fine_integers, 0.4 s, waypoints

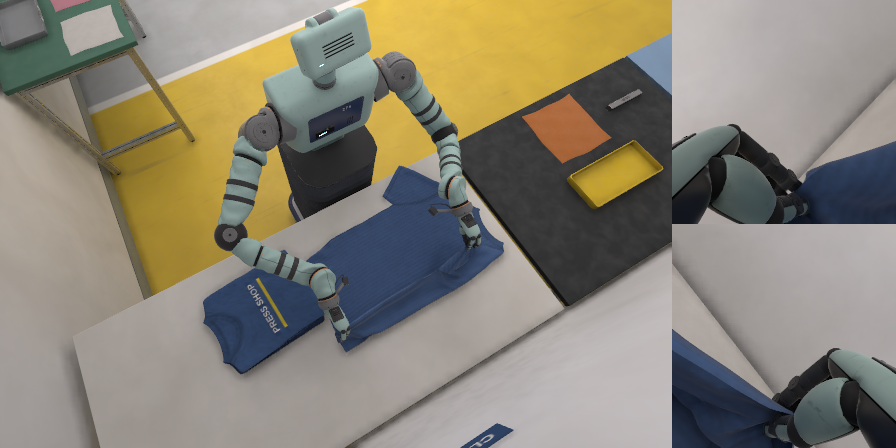R 658 -280 902, 47 -14 -87, 88 0 48, 0, tips 10 31 105, 18 39 104, 3 39 105. L 613 206 954, 48 0 -88, -88 0 -48, 0, tips 13 -28 104, 18 -40 105, 3 -36 104. Base. Camera 727 -314 2051, -33 15 -93, 47 88 -3
65758,-27958,90202,19215,18540,3452,0,991,3130,10502,1805,3882,10434,298,3935,10497,61303,20585,95415,-19380,19459,-4933,0,1311,-2753,10406,1789,-3959,10468,309,-3627,10435,0,0,0

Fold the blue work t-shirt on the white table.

68670,-27826,92202,19158,18401,3713,0,1715,6473,8771,1387,1875,9238,434,2942,9945,67128,20850,98415,-19209,19291,-5176,0,1679,-5662,9065,1463,-1895,9305,489,-2809,9917,16,-2,2
